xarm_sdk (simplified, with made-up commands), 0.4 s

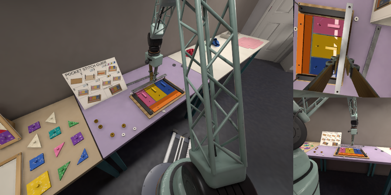R 797 -37 100, 0 0 -100, 91 42 0, 25. Base. Head -13 48. Camera 57 192 705, 66 -15 -74, -23 -97 0
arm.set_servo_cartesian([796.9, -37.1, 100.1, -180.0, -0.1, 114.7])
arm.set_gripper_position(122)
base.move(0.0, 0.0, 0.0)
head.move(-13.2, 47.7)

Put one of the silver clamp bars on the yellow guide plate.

arm.set_servo_cartesian([797.0, -37.2, 92.1, -180.0, -0.1, 114.7])
arm.set_gripper_position(1)
